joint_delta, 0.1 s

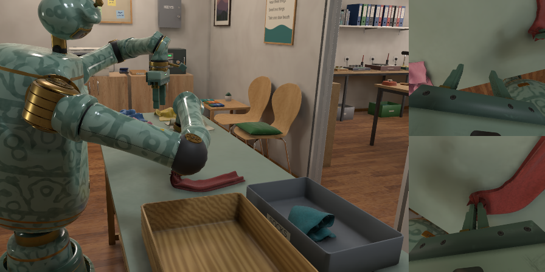R joints 80 24 -74 108 122 -119 68, 423 -45 47, -14 12 -98, 79 -59 -18, 5. L joints 123 51 -92 121 148 -118 81, 420 206 211, 1 0 -100, -50 -87 -1, 60. Torso joints 246. Base. Camera 162 -1093 469, 30 91 -28, 95 -31 2

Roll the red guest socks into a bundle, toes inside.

R496515528459549504445495 B500500500
